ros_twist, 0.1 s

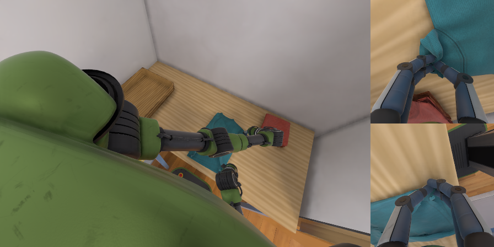R 272 -112 24, 0 4 -100, -96 28 1, 0, tips 0 -5 145, 12 -1 144, -12 6 148. L 557 -159 25, 1 0 -100, 54 84 0, 0, tips 0 11 145, 12 -3 146, -12 -2 147. Base. Camera 86 32 843, 38 25 -89, 55 -84 0

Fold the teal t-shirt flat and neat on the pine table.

right_twist: {linear: {x: -0.005, y: 0.013, z: 0.030}, angular: {x: 0.06, y: -0.01, z: 0.04}}
right_gripper: {position: 0.000}
right_thumb: {thumb_x: 0.000, thumb_y: 0.000, thumb_z: 0.000}
right_index: {index_x: 0.000, index_y: 0.000, index_z: 0.000}
right_middle: {middle_x: 0.000, middle_y: 0.000, middle_z: 0.000}
left_twist: {linear: {x: -0.005, y: 0.020, z: 0.058}, angular: {x: -0.02, y: 0.04, z: -0.08}}
left_gripper: {position: 0.000}
left_thumb: {thumb_x: 0.000, thumb_y: 0.000, thumb_z: 0.000}
left_index: {index_x: 0.000, index_y: 0.000, index_z: 0.000}
left_middle: {middle_x: 0.000, middle_y: 0.000, middle_z: 0.000}
cmd_vel: {linear: {x: 0.000, y: 0.000}, angular: {z: 0.00}}
